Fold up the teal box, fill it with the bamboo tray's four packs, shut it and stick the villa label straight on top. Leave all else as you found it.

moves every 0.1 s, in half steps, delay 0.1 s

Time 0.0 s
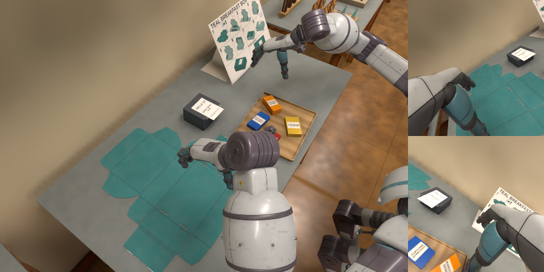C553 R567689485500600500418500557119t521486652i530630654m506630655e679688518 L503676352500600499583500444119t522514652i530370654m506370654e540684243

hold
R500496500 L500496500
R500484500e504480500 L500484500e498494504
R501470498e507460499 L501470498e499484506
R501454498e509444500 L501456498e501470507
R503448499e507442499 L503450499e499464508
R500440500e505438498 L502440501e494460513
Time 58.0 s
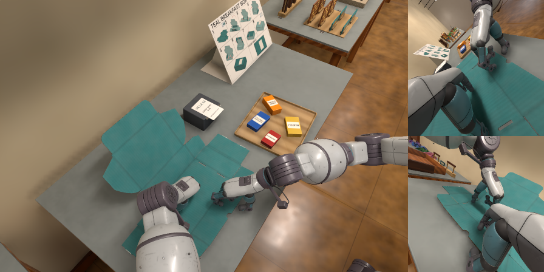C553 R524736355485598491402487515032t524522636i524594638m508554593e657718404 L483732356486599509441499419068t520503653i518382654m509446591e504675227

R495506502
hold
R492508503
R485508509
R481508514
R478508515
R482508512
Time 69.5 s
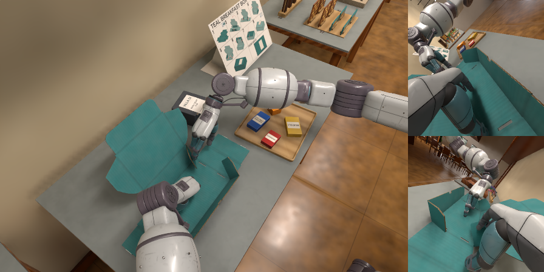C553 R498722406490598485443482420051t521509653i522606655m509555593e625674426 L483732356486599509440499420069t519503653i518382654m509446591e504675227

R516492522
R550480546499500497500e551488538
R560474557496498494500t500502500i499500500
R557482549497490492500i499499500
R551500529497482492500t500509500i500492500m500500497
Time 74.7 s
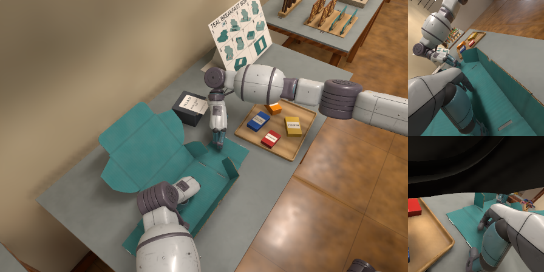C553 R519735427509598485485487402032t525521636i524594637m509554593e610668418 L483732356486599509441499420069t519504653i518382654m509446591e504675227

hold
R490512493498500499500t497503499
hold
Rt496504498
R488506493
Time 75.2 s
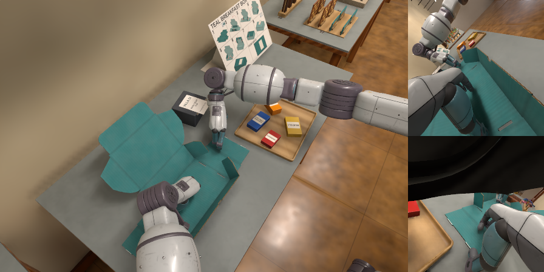C553 R518735427509599486484487402034t526520636i524594637m509554593e610668418 L483732356487599509440499420069t519504653i518382654m509446591e504675227

R487492490496500500500t495504498
R483476484493500501500t495505498
R482464481491500500500
R478458475489500500500t499505499i500499500
R474458469488500502500t501508498i501495499m500500498
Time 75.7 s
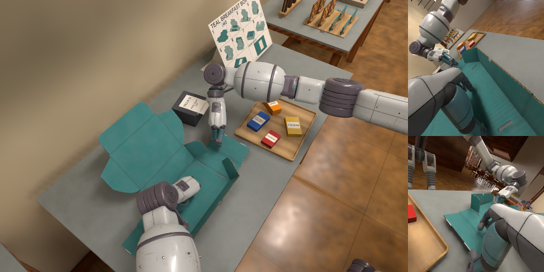C553 R517729425508598482484484403035t523519637i524594637m509554593e611667419 L483732356487599509440499420069t520504653i519382654m509446591e504675227

R469466467489506504500t501507498m500500496
R467478466491514505500t500508498
R466488468491522505500t499508498i500498500m500500496e532518516
R464494467491526507500e539524517
R474504484492528509500
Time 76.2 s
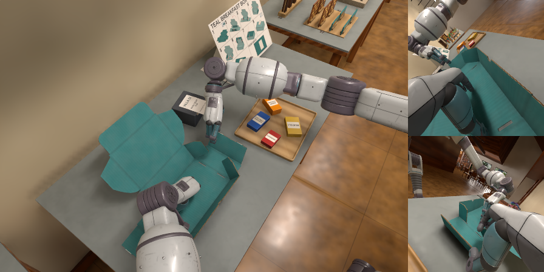C553 R511719419503597477474478406028t524523635i525589636m509554588e613666421 L483732356487599509440499420069t519504653i518382654m509446591e504675227

R495510517494530508500t500502501i500501500
R517506542499534508500t501501498i500501499m500500506 L497546497491502500500
R527490542502534505500t500501497 L496518498491500500500
R532472527506532501500t501498497i500503499 L494482498492498499500t502498500i503502501
R534456502511528496500t500498498e587490545 L490438493494496499500t502499500m500500501
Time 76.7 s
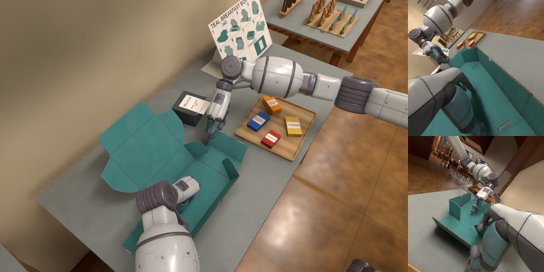C553 R513718423491597478451476416025t524526633i525589635m509554593e630673429 L483732355487599508441498419068t520502653i519381654m509446591e504675227

R536448483513526495500t500497501i500503500e576478540 L483414473499496497500t501498500i501504500m500500502
R537448475512526492500t499497505i499503504e565474535 L476424446501498492500t501490501i501510501m499500500
R531458470510526491500t499497505i499503504e553476528 L466454422504500486500t500499500i500501500m500500501
R520466463510526491500t497497506i498504506 L460474417505502483500t500498500i500501500
R510470452509528489500t499498504i499502503 L460482417505502483500t500498499i500502499
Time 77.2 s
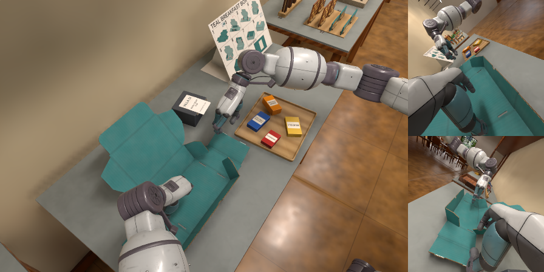C553 R521705419493599491431489428033t523522637i524595639m509554593e648668439 L477715344493599508442503418059t521496654i522388655m509446593e502667220

R501474442507530488500t498495508i498503507 L462484416505502483500t500493500i500508500m500500498
R495480432507532488500t498498504i500501503 L472486409506500485500t500501500i499500500m499500500e516470437
R488482427507534488500t498496507i499502506 L485490400508500491500t500499500i500501500e524460419
R484482421506534487500t500499502i499501502 L509502393510500498500t500499500i500502500m500500501e538450399
R485486419506534485500t501496506i499505507 L535516393511500505500t500490500i501511500m500500498e547434387
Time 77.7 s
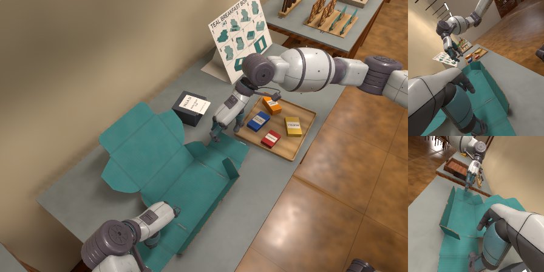C553 R520699404503600499414502450041t520516647i522600648m509554593e649662441 L471711322504599515443515420054t521493653i521392655m508446593e507660203

R484486421506534485500t501499502i500502503 L550524406510502511500t500499500i500501500m501500500e549420393
R485490424506532487500t501498504i500504505 L551524424509500510500t500501500e542416414
R484498427503530488500i500501502 L539518451506500507500t500503500m500500501
R486508433502528490500t499495503i500504502 L518510478503500503500
R485520439500526491500t500497501i500501500
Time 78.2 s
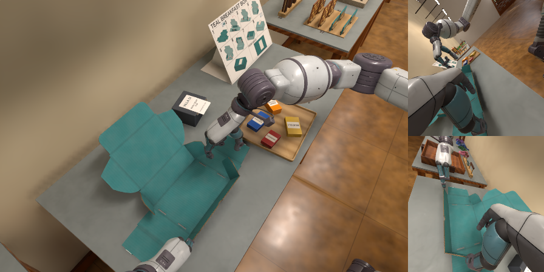C553 R517696385514599501404514476046t522513652i521605654m509554593e637657438 L481715303497597523441516421050t522491653i521394655m509446593e517642180

R486528442497522492500t500495501i500504500
R487538444497518492500t500498500i500501500
R490544448496516494500t500495500i500504500
R489552450493516495500t500499500i500501500e477528477
R490560452493514497500t500496500i500503500
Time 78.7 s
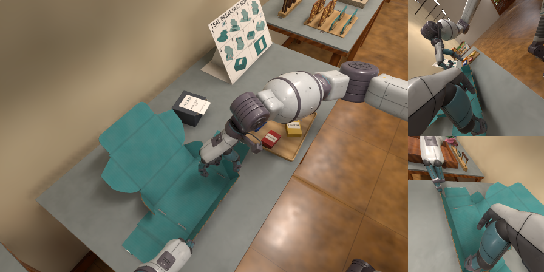C553 R513704370521598496402520493055t521507653i521609654m509554593e627661432 L481715303497597523441517421050t522491653i521394655m508446593e518641179

R493566462494510498500t500494500i500506500
R496568479496506498500t500492500i500508500
R501554494
R502528501
hold
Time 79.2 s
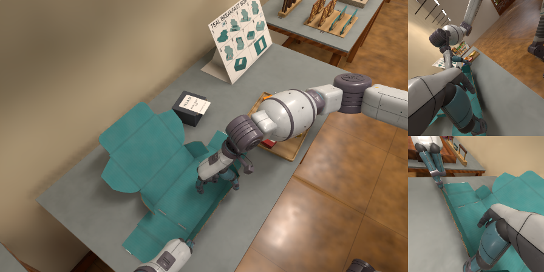C553 R512719364522597491403522499067t521499653i521617654m509554593e624669427 L481715303497597523441517421050t522491653i521394655m508446593e517641179

R500500500
hold
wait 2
R503498499
R503496497
R503496497
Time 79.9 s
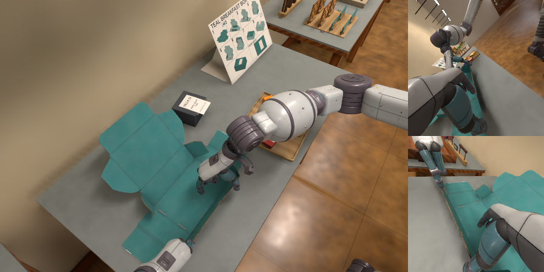C553 R513719364522597491402522499068t521498653i521618654m509554593e625670427 L481715303497597523441517421050t522491653i521394655m508446593e517641179

hold
hold
hold
R502520505500502500500
R502538510
R502548510500502500500e512516498
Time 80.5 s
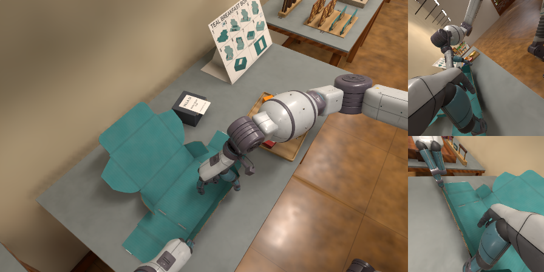C553 R513721364522597491402522500068t521498653i521618654m509554593e625670427 L481715303497597523441517421050t522491653i521394655m508446593e517641179

R499540506
R499526502
L500502500
hold
R500500500
hold
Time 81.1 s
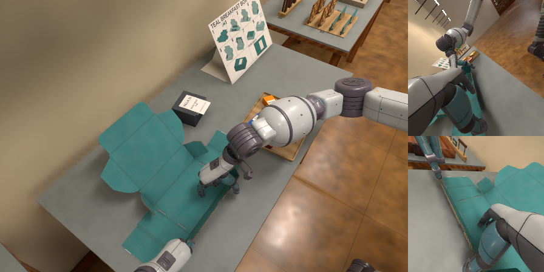C553 R513728365522597491402522500068t522497653i521618654m509554593e627673427 L481716303497597523441517421050t522491653i521394655m508446593e517641179

R500504500t499501500
R500508500
R500514500t499502500
R500516500
R501520503500494500500
R500520509500482500500t500501501
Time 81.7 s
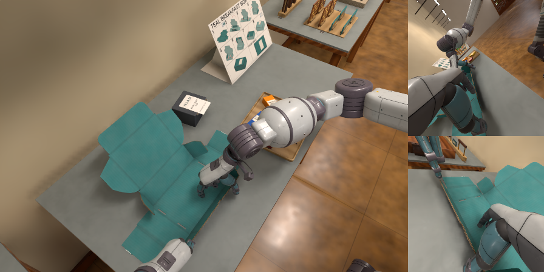C553 R513729365521597491402521500067t521498653i521617655m509554593e627674427 L481715303497597523441517421050t522491653i521394655m508446593e517641179

R499522513503470499500t500501501i501501500
R497522516503466497500
R495522515503466497500i501502500
R495522515502466496500
R498522514502464494500i502504500
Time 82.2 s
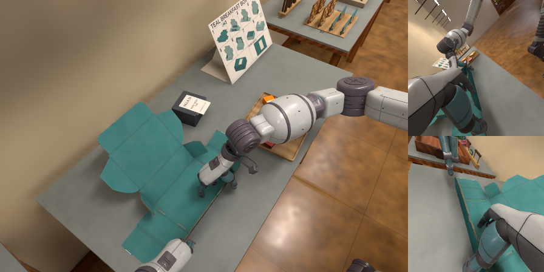C553 R512729368517598497404516476066t522499654i521615655m509554593e629673428 L481715303497597523441517421050t522491653i521394655m508446593e517641179

R498522514504464495500t499501499
R497522512504472495500t499500499i502504500
Ri502504500
hold
Rt497499500i503505500
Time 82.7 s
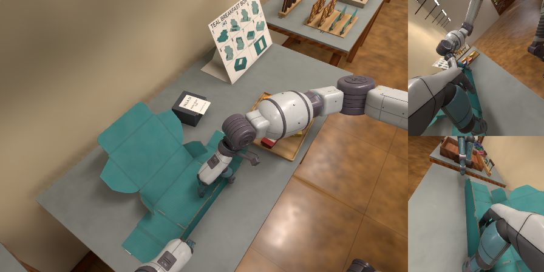C553 R511730371515599502411514458066t523499653i520616655m509554593e628672428 L481715303497597523441517421050t522491653i521394655m508446593e517641179

hold
Rt496499500i503505499 L495506502
L492526509
Rt497503500i501502500 L486548518
R500522500t499508501i501497501m500500497 L473562521
R500524500t499508501i501495501m500499496 L461558520
Ri501497501m500499496 L454536521498498499500
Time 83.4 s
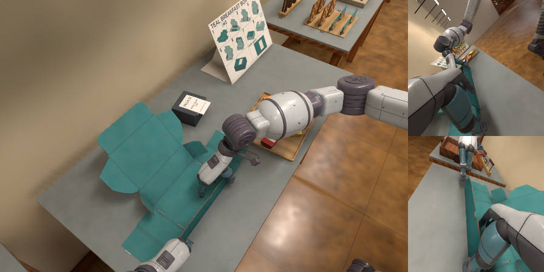C553 R511730371515599502410514458065t523500654i521616655m509554592e628672428 L479723305497597523441517421050t522491653i521394655m508446593e516648182

R501524503502496490500t498504500m500500496 L452514525497498497500
Rt498502500i501498500m500500496 L453502532495500496500
Rt498502500i501497500m500500496 L457502538495500496500
Rt498501500m500500496 L464502552496500494500
Rt498500500m500501497 L471500562494498493500
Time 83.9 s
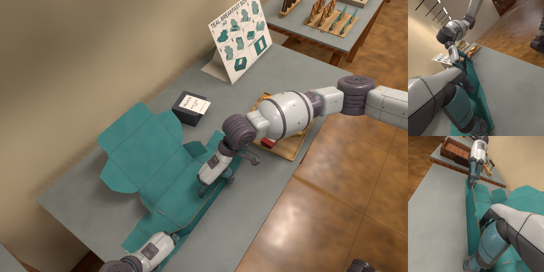C553 R511730371515599502411514457062t523503654i520617655m509554586e628673428 L469727311500598521441517421050t522491653i522393655m508446593e512660194

Rt498499500i502498501m500501500 L486502572492500492500e473532573
Ri502499500m500500502 L500500576492500492500e474524569
Rt498499500i502500500m500500504 L519502576494500493500i499498500e481522559
Rm500500504 L533504569494498493500i498496500e489520545
Rm500500503 L546504555e496512524
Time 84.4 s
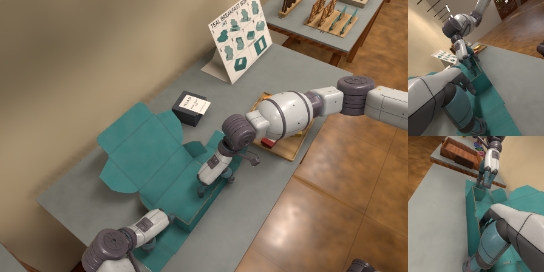C553 R511730371515599502411514457065t523500654i519617654m509554585e628673428 L467727328507598516442517420049t521491653i522396655m508446593e506668211

Ri502500501m500500503 L545502537499498497500i499496499
L509500508
Rm500500502 L466496487500500500500
Ri502499500 L433490469501502503500
Rt499504500i502496500m500500499 L426488459503504503500t500499500i501502500
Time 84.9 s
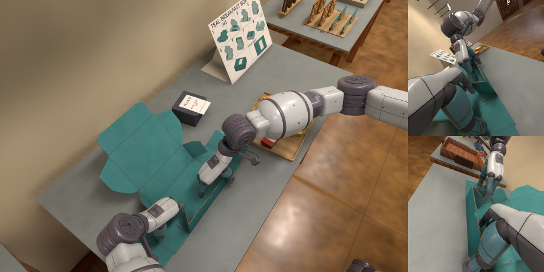C553 R511730371515599502411514457066t523500654i520617655m509554589e628672428 L473727335509599514444517419051t521491653i520392654m508446593e506670214

Ri502496501m500500496 L440488457501510503500t500497500i501504501
Rt498503500i502497501 L461490459496518500500t500490500i501512501m500500497
Rt498500500i502498501m500500497 L479494467492524499500t500499500i500502500m500499500
Rm500500499 L489496471491526496500t500500499i500502495m500500501e484488526
R502526501t498499500i502499501m500500501 L492498473491526496500t501499493i501501491
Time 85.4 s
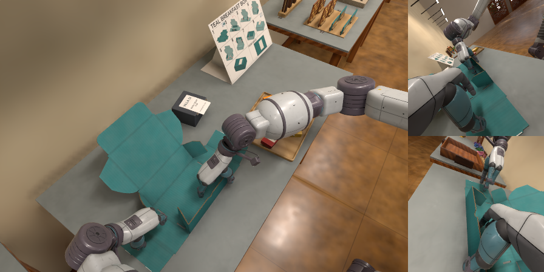C553 R511730371515599502411514457064t523501654i520617654m509554586e628673428 L460723324509599513435515426041t521485654i521400655m508446591e504668217

Rt498499500m500500502 L490496472491526496500t501493497i501504500m500500499
Ri502500500m500500503 L492496473489526495500t500485498i501512501m500500497
R504524502 L492498473489526495500t499502500i500501495m500500501
Ri502499500 L492506473489526495500t500504494i500498492m500500502
Ri502499501 L490516472491526496500i500496492
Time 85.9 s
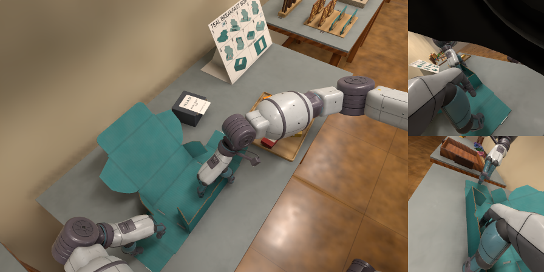C553 R511730371514599502411514457066t523499654i520617654m509554589e628673428 L459721317514599503420513441029t522477650i523408649m508446591e501666223

R502524501i502499501m500500501 L490538474493518497500t501499491i501501492
L489558480494510499500t501496491
Ri502500500 L491564490t500494498i500504499m500500499
Rm500500501 L493552497t500499498i500500499m500500499
L497530501500500500500t500499500i500502499
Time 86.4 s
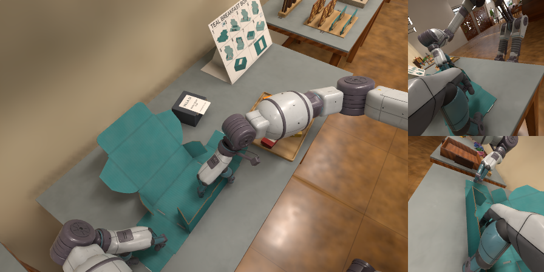C553 R511730371515599502411514457066t523499654i520617654m509554590e628673428 L457731310516599496413512452031t523478638i524406638m508446593e500669229

Lt501494498i501506498m500500497
Rm500500501 L497502501t501500497i500499500m500500501
hold
Lm500500502
hold
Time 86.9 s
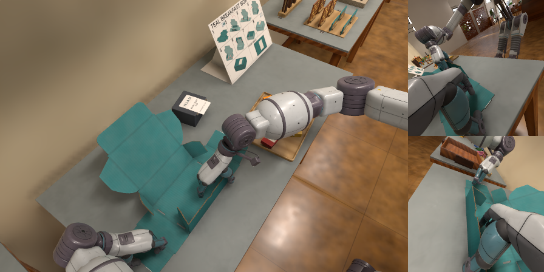C553 R511730371515599502411514457066t523499654i520617654m509554591e628673428 L457734310516599496413512452029t524476636i524408637m508446593e501670230

hold
L495504502
L493506501
L495506502
hold
hold
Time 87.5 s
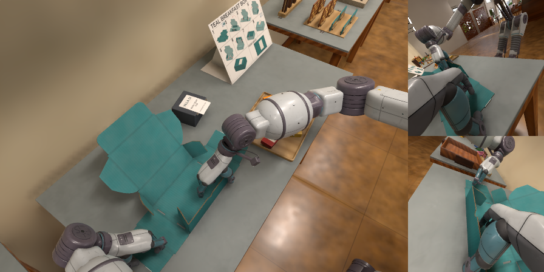C553 R511730371515599502411514457066t523499654i520617654m509554591e628673428 L456734310516599496413512452030t524477635i524406638m508446593e501670230

L497502501
L498504499
L499506497
L499510497e500494496
L498510499
L497510501
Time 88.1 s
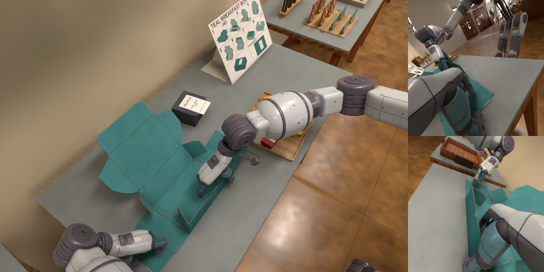C553 R511730371515599502411514457066t523499654i520617654m509554591e628673428 L457735310516599496413512452030t524477635i524406638m508446593e501670230

L499510502
L497510501
L497504501
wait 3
Lt499501501
hold
L499504502
L503506508
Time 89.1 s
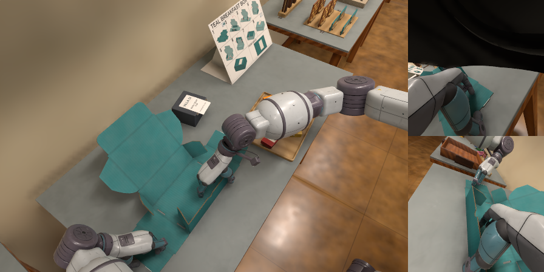C553 R511730371515599502411514457066t523499654i520617654m509554591e628673428 L457736310516599496413512452030t524477636i524406638m508446593e501670230

L505506513
L508506517
L508508517
hold
Lt497497499
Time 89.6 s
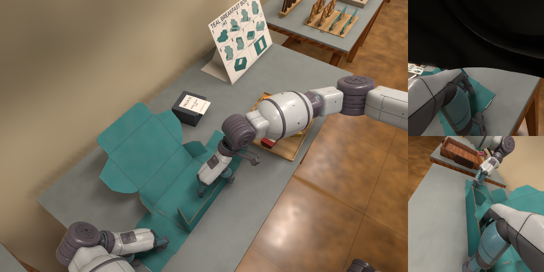C553 R511730371515599502411514457066t523499654i519617654m509554591e628673428 L458735311515599496413511451034t526481637i524406638m508446593e501670230

Lt496496499
Lt496495499
Lt495494498
L506500511
L510486513502500494500t495494497
L510470517503500493500t495493497
L512458518506502492500t495494498i500500499
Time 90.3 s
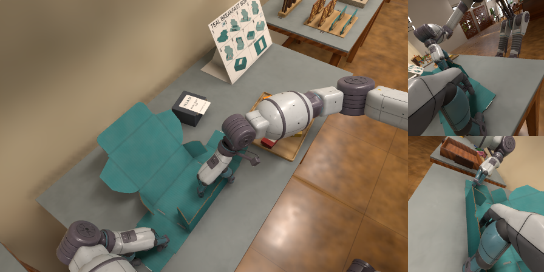C553 R511730371515599502411514457066t523498653i520615654m509554591e629673428 L458734312516599496414512451034t526481637i524406638m508446593e501670230

Rt499504500 L515452526506502492500t497495499i500501500
L517454531506500492500t498492498i501505499m500500497
L519462537506494492500t499486497i502510498m500501496
L519474541508486492500t499480495i502514496m500500496e502498490
L518484543511478494500t499482496i501511497m500500496
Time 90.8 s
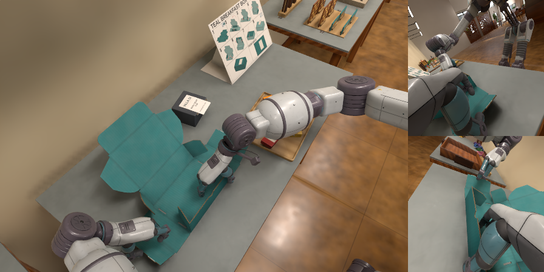C553 R511730371514599502411514457064t523501653i519614654m509554591e629673428 L461722317521598500415518450029t526478637i525412636m508446590e500668229

L517488542513474495500m500500496
L500494515512470497500t500506499i499492501m500500505
L477500483509466500500t499508500i499493502
L461498464508464501500t499511499i499492501
L458484462506462501500t499506499i500497500
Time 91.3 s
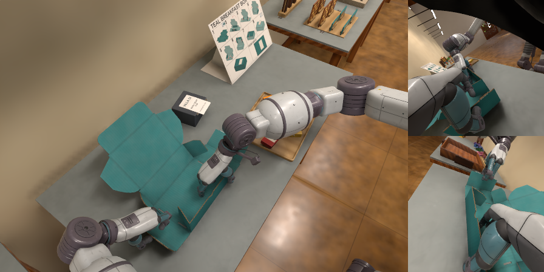C553 R511730371514599502411514457063t523501653i519615654m509554591e629673428 L463718323521597513430524433018t525469633i525416635m508446591e503668220

L460470472503460497500t499507499i499495500
L466462483502460494500t499502500i499497500e513468445
L469462491503460493500t500502502i499495501
L469462491501460492500t500499502i500498500
L471466492500460489500t500502505i499496504
